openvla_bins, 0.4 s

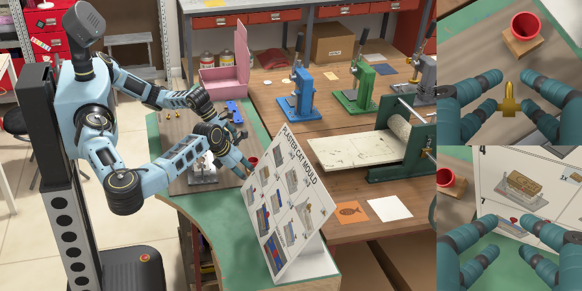R 83 78 1467, 51 50 70, 51 48 -71, 21, tips 19 -18 131, 19 18 131, -19 18 131, -19 -19 131. L 48 4 1705, 55 79 26, -39 53 -76, 16, tips 19 18 130, 19 -14 129, -19 -21 131, -19 20 131. Base. Camera 1903, -2 -82 -57

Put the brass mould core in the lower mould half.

128 128 128 128 128 128 47 128 128 128 128 128 128 128 128 128 128 128 128 93 128 105 115 202 165 51 128 127 128 128 129 128 128 130 129 128 126 129 128 128 128
